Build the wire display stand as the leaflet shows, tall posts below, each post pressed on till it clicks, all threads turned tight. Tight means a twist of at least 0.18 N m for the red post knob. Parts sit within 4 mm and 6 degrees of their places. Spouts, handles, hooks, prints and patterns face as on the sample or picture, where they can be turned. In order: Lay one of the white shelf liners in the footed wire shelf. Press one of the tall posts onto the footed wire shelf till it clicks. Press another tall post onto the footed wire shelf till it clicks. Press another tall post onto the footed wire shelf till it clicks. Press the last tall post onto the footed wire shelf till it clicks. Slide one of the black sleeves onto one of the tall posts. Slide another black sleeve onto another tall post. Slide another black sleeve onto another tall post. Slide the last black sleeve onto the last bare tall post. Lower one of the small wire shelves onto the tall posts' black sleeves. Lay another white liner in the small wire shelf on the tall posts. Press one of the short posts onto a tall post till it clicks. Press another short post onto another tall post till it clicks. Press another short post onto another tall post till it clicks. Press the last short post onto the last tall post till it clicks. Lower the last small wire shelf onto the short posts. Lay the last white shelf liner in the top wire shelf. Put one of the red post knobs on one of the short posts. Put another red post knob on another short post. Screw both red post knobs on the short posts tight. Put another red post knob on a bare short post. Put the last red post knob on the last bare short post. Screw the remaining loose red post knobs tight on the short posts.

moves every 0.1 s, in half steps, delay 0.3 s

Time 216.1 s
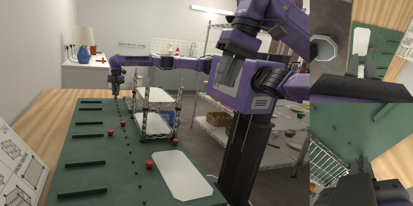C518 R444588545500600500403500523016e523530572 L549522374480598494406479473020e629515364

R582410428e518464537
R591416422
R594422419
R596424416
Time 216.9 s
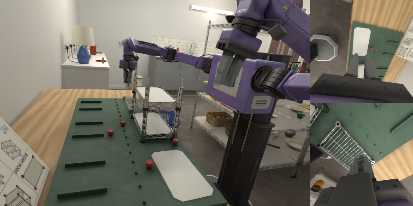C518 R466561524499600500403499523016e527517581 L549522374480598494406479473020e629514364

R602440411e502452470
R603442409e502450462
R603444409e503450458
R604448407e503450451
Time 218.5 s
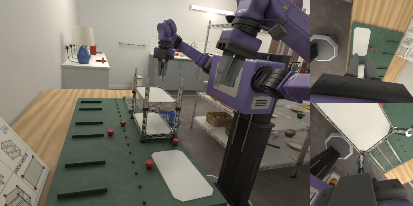C518 R513539484500600500403500523016e529496565 L549522374480598494406479473020e628515364

R503522517
R502528514
R501528508
R501524506
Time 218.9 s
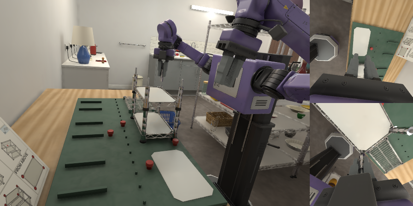C518 R513540485500600500403500523016e529496566 L549522374480598494406479473020e629515364

R500518503
R502514501
R500510500
hold
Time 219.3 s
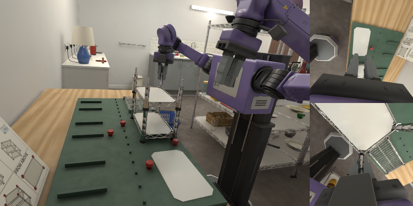C518 R513545486500600500403500523016e529498568 L549522374480598494406479473020e629515364

hold
hold
hold
R502506501
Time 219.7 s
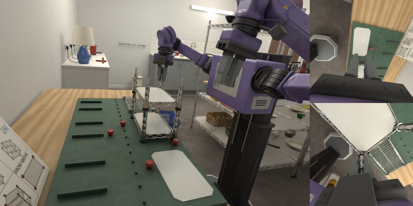C518 R513546486500600500403500523016e528499568 L549522374480598494406479473020e629515364

R502512501e494512501
R500520500
R500522500
R500528500
R500534500
R499534502501500498500
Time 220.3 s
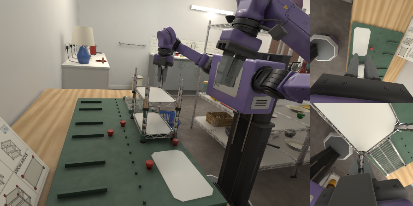C518 R513547486500600500403500523016e528500568 L549522374480598494406479473020e629514364

hold
hold
hold
hold
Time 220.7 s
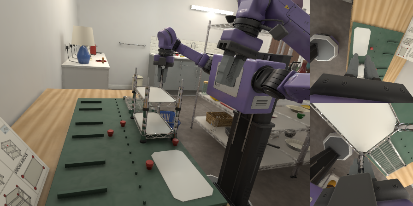C518 R513548486499600500403499523017e528501569 L549522374480598494406479473020e629514364

R499512502
R499500502
R499498502
hold
hold
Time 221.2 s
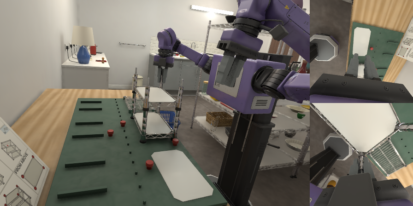C518 R513549486499600500403499523016e528501569 L549522374480598494406479473020e629515364

hold
R500498500502500501524 L498496513
R500496500 L498490530
R500484500 L494486564502500501500
R499470502e505490496 L490486594
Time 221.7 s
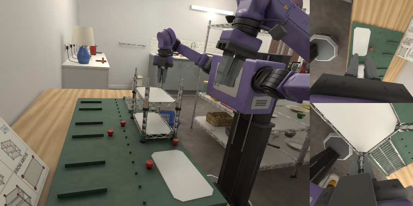C518 R513549486500600500403500523017e528500569 L549522374480598494406479473020e629515364

R499442502e511476495 L488488618503500502500
R500420503e516464492 L486492632503502502500
R499406502e520456489 L484496638505502503500
R495410507501498498500 L484502638505502503500
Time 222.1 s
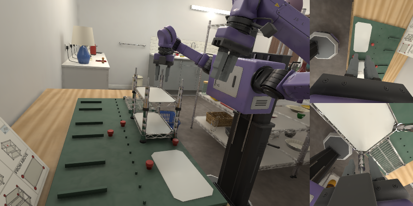C518 R513545486499600500403499523040e528499568 L548520385479598494406479473020e626512364

R478436524501496498500 L483506639505502503500
R457468548500492500500 L480508640505502503500e432466528
R436504570500488500500 L477512640505502503500e427468531
R423532585500484500480 L474514641505502503500e420470537
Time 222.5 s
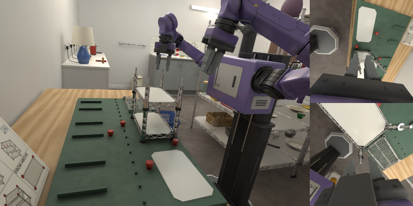C518 R512531487500600500403499523040e531493567 L545519407478597496406477473020e619507366

R417550591500482500500 L474518641507502505500e418472543
R418560589500480500500 L474522638e415474551
R419566587500480500500 L472526637505502506500e415476558
R422568587500478500500 L470530636505502506500e413480564
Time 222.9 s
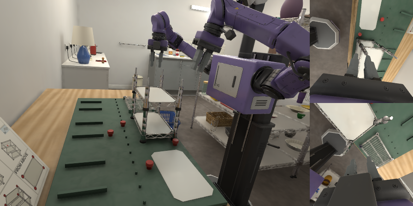C518 R502531498500600500401500516020e532495573 L541521429476597498407476473020e607501371

R422572587500478500500 L468534636505502506500e414484569
R423576585502476501500 L467538633507502505500e415490575
R424580583502476501500 L464542631507502505500e418498579
R426582580502476501500 L462548627507502505500e421506581
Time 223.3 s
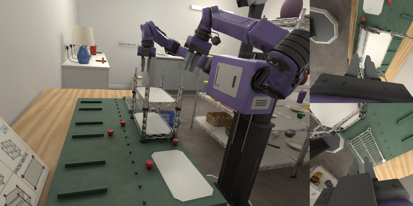C518 R489542512500600500400500504020e530505581 L537526452473596500407474473020e593496380

R428586579499478502500 L458554625507502505500e425514586
R431590576499478502500 L458558622507502505500e429520587
R434594573500478503500 L456566618505502506500e433528588
R437598568502480501500 L454570614507500507500e439536587
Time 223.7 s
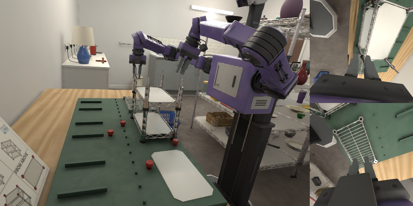C518 R476555525500600500400500490020e530515587 L531533473472596503407473473020e580495393

R446602560502482501500 L452580606e443548585
R454600548500484500500 L448586598507502505500
R470584533499488502500 L445596588505502506500
R483564517 L445604578505502506500
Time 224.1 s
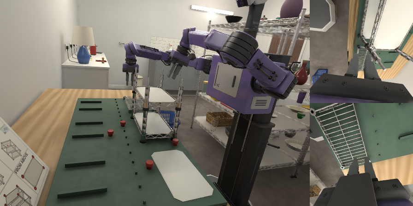C518 R466571538500600500402500479020e531524589 L524543492469595506408472473020e568498408

R493536507500496503500 L445610564e470572557
L445614550504502505500e474578550
L449618535504502505500e480580539
R501502498500500500500 L453616521e487574525
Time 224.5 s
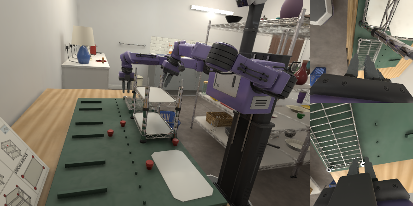C518 R461584543500600500404500472020e531530589 L515559506467594508408471473020e561507421

R501500498 L466596510505500503500e492560511
L479572502503500502500e495542507
L488542499e498528499
Re498506499 Le500514497
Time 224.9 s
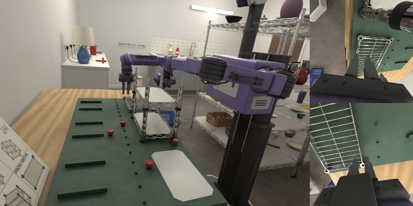C518 R460585543500600500404500472020e531531589 L507577512466593510409470473020e557519428

L498506499
hold
hold
hold
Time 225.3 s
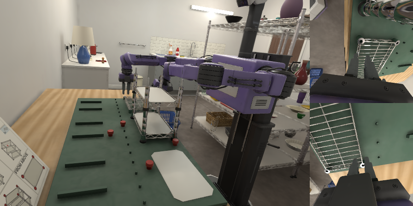C518 R460585543500600500404500472020e531531589 L505585512465593511409469473020e556525429

R501510498 L501510498
R501522498 L501522498
R500532500 L500532500
R500536500 L500536500
R500532500 L500534500500502500500
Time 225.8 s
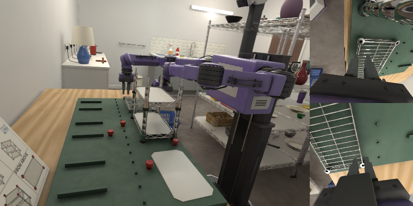C518 R460585543500600500404500472020e531532589 L505585512465593511409469473020e556525429

R501526498 L500528500
R501518498 L501518498
L501510498
hold
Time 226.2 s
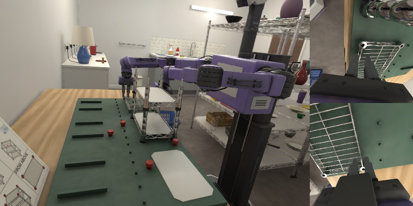C518 R460591543500600500404500472020e531533589 L505590512465593511409469473020e556527429

R500500500
R500500500500500500480 L500500500502500501480
hold
hold
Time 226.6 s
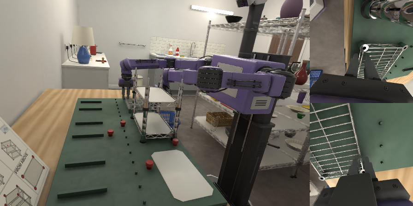C518 R460593543500600500404500472020e531534589 L505593512465593511409469474020e556528429

hold
hold
hold
R500490500 L500492500e498502499
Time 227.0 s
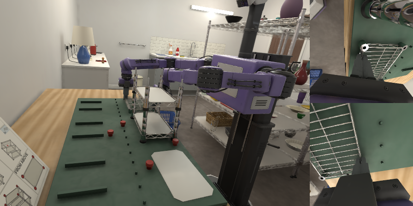C518 R461593543500600500404500472004e531534589 L505592512465593512409469473005e556528429

R500480500 L500482500e498500499
R500464500 L500464500
R500450500e497488498 L503448500
R502434501 L503432500
R500422500 L502420501
R500404500 L500404500e503456500
